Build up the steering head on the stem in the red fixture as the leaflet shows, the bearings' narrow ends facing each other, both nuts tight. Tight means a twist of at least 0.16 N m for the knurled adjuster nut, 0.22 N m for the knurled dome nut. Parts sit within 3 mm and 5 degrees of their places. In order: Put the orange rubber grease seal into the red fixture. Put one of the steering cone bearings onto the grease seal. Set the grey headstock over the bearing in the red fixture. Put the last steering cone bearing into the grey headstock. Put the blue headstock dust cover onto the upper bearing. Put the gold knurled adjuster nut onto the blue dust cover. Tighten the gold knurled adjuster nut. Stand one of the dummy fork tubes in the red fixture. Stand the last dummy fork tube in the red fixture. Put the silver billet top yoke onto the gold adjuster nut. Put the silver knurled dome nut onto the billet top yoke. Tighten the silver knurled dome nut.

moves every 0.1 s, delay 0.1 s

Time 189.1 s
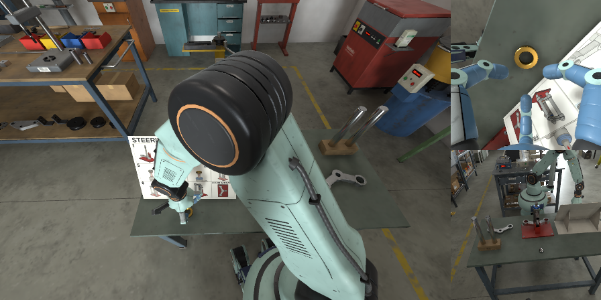C554 R460668301500600500493500600052t500466635i529517635m471517635e500530284

hold
hold
hold
R497508498
R494517496
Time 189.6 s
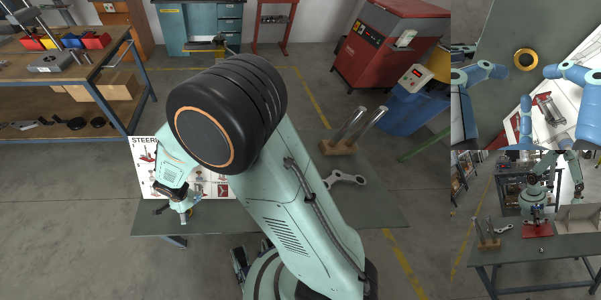C554 R459670301500600500493500600052t500466635i529517635m471517635e498532285

R494520497
R497519498
R499517499
R500516500t500505498i496498498m504497498
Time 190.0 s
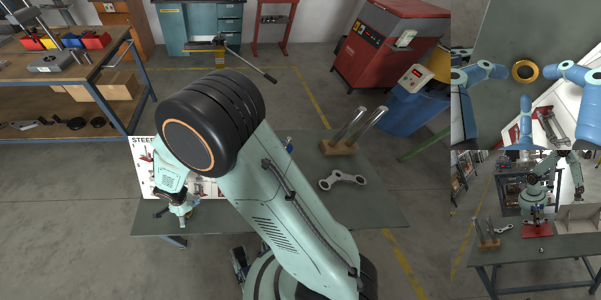C554 R458677300500600500493500600052t500466635i529517635m471517635e494537286

R500513500
R500510500i496498498m503498498
Ri497498499m502499499
R501502500t500496501i495497499m505497499
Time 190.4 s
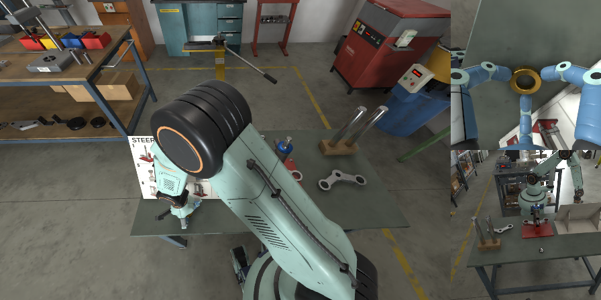C554 R457683300500600500493500600044t500470633i526515633m474515633e491541288

Rm501499500
Rt500499500i498499499m502499499
R500500500t500504498i495497497m505497497
Rt500508497i492495495m510495494
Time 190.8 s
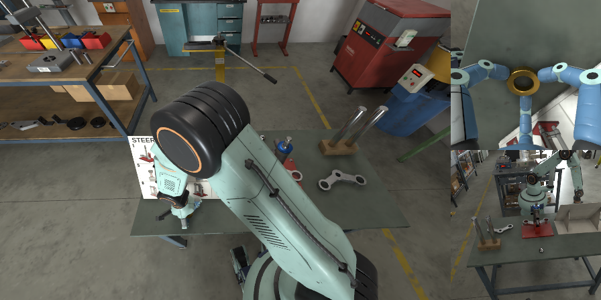C554 R458684300500600500493500600042t500468634i523513632m476514633e491541288

R500498500t500509497i490495495m511494494
R501487501500498500500t500508496i490495495
R503474502500494500500
R510460505500487500500t500505497i494497497m507496497
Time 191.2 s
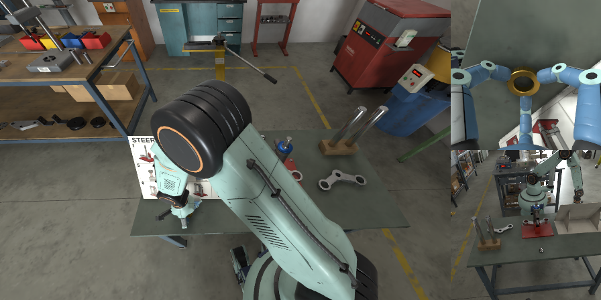C554 R458681300500600500492500600038t500470633i522512631m477513632e492540288

R518451508500480500500i494496497
R524447511500474500500t500506497i492495496m509495496
R528447512499470499500t500507497i491495496m510494495
R531448514499467499500
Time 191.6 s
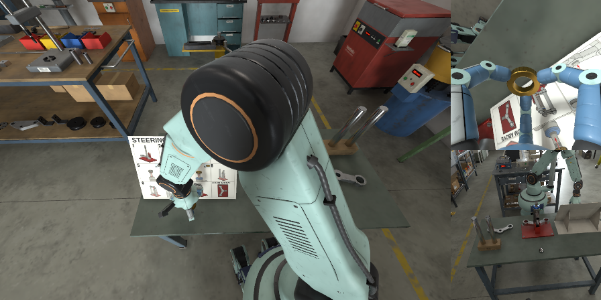C554 R466659304499600500459499591038t500470632i521512631m477513632e511522281

R532450515500465499500m511494495
R533452515500463499500i491495495
R533455516500462499500
R534458516500463499500
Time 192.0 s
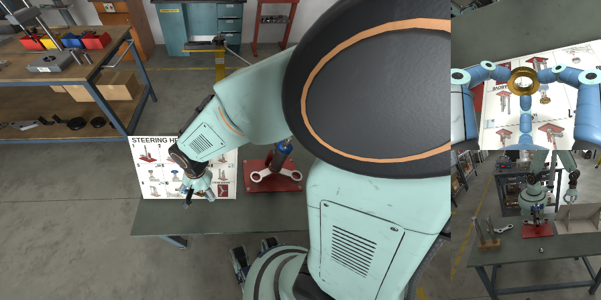C554 R480637310499600500419499558038t500470632i521512631m478513632e530512272

R534461516500463499500
R535462517500463499500
R536464517500463499500
R536466517500464499500
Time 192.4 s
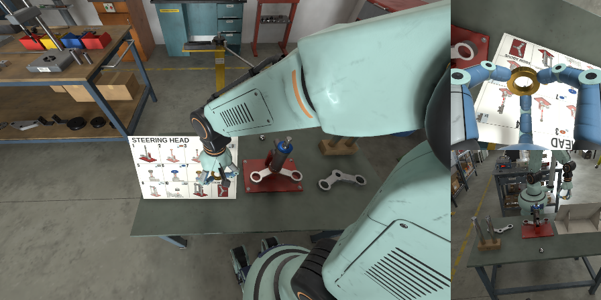C554 R493622316499600500401499513038t500470632i521512631m478513632e540508264

R536467517500465499500
R538469518500466499500
R540470520500466499500
R542472520500467499500
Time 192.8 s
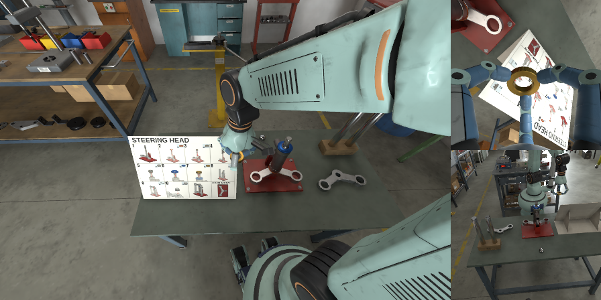C553 R511607324499600500410499456038t500470632i521512631m478513632e547506254

R545473521500467499500
R548477523501469499500
R551479524501471499500
R550486524500475499500
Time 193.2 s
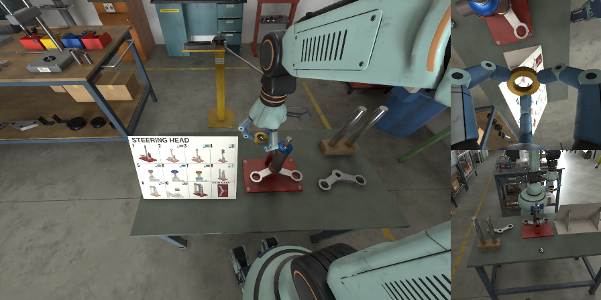C553 R532596333499600500441499419038t500470632i521512631m478513632e547506252

R548493523500480499500
R541502520500487499500
R533508515500494499500m511495494
R519510509
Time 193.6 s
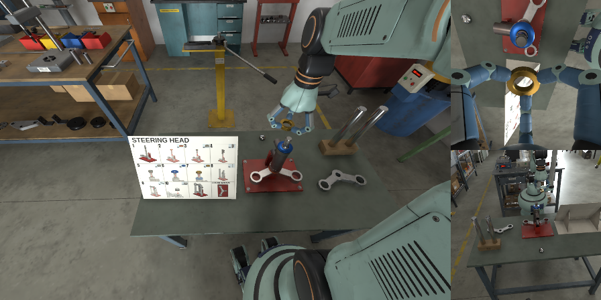C554 R550594342499600499463499407038t500470632i521512631m478513632e546507260

R508509504
R503505501501500499500
hold
R500500500
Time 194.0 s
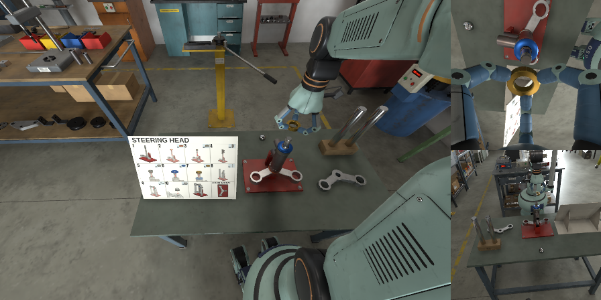C554 R554597343500600500464500407038t500470632i521512631m478513632e546507261

hold
hold
hold
R502511499
R504522498
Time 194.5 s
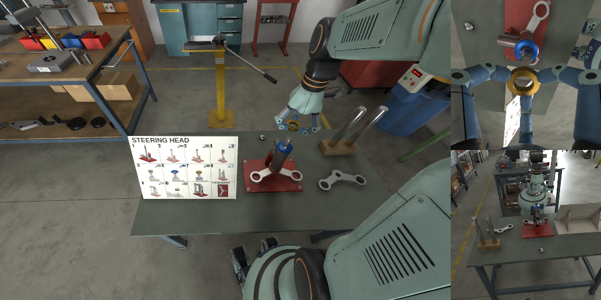C554 R554597343500600500464500407038t500470632i521512631m478513632e546507262

R503527498
R502527498
R501523499
R500519500
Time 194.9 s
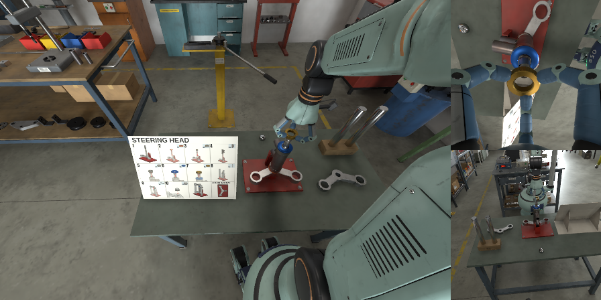C554 R555608343500600500464500407038t500470632i521512631m478513632e546508265

R500519500
R500520500
R500518500
R500513499
